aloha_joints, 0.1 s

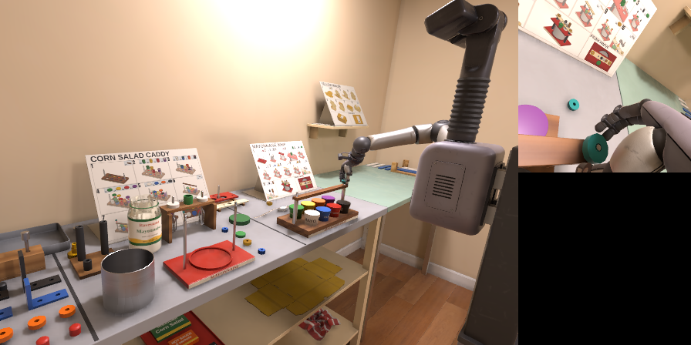R joints 128 63 44 111 -116 -71 91, 513 -293 1003, -1 1 -100, 77 -63 -2, 38, tips 13 13 104, 20 64 105, 5 64 105, -8 34 54. Torso joints 812. Base. Camera -135 873 1317, 70 -68 -23, -68 -73 6
[2.236, 1.103, 0.760, 1.939, -2.033, -1.231, 1.587, 0.47, 0.013, 0.013, 0.104, 0.020, 0.064, 0.105, 0.005, 0.064, 0.105, -0.008, 0.034, 0.054, 0.812, 0.000, 0.000, 0.000]

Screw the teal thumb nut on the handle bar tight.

[2.301, 1.283, 0.724, 1.937, -1.922, -0.902, 0.867, 0.47, 0.013, 0.013, 0.105, 0.020, 0.064, 0.105, 0.005, 0.064, 0.105, -0.008, 0.034, 0.055, 0.812, 0.000, 0.000, 0.000]
